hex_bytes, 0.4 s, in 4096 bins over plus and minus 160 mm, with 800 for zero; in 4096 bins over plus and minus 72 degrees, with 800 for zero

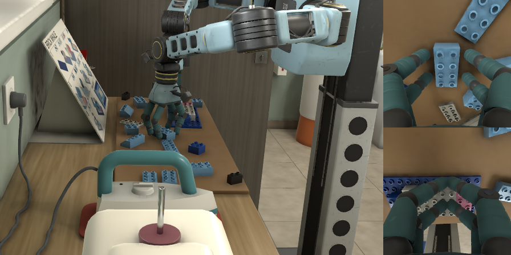R -38 434 1620, 0 100 0, -7 0 100, 0, tips 18 -6 131, 19 7 131, -19 6 130, -19 -7 130. L -46 476 1407, -1 100 0, -73 0 -69, 43, tips 19 30 131, 19 -30 131, -19 -29 131, -19 30 131. Base. Camera 506, 2 31 95, 100 -6 0

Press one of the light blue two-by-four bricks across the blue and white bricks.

800800800800800800FFF8007EE8088008128088008008008008008008008008008008008009C1800800800800800800800800800800800800800800800
